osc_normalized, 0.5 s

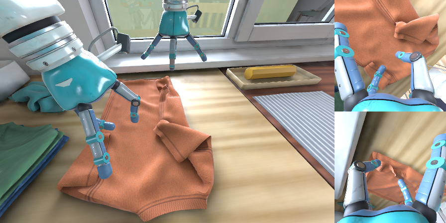R 534 -83 97, 1 0 -100, -97 23 -1, 58, tips 0 -36 123, 96 0 109, 0 35 123, -94 0 110. L 320 56 75, -1 -30 -95, -1 -95 30, 36, tips 0 25 123, 96 0 109, 0 -25 123, -96 0 109. Base. Head -8 45. Camera 158 -11 254, 70 -10 -71, -14 -99 0

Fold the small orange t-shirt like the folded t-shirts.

[-0.139, -0.183, 0.097, 0.005, 0.021, -0.161, 0.09, 0.000, 0.000, 0.000, 0.000, 0.000, 0.000, 0.000, 0.000, 0.000, 0.000, 0.000, 0.000, -0.026, 0.022, 0.160, 0.052, 0.006, 0.001, 0.37, 0.000, 0.006, 0.000, 0.000, 0.000, 0.000, 0.000, -0.006, 0.000, 0.000, 0.000, 0.000, 0.000, 0.000, 0.000, 0.000, 0.000]
